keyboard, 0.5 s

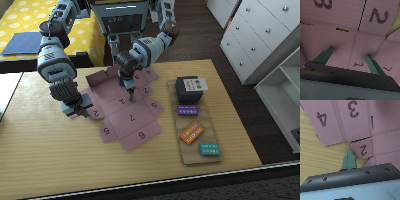R -300 618 286, 0 100 -2, 86 1 50, 0. L -117 637 439, -12 99 -7, 48 0 -88, 99. Base. Camera 653, 2 86 52, 100 -2 0

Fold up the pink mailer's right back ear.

R> d20 r31 w12
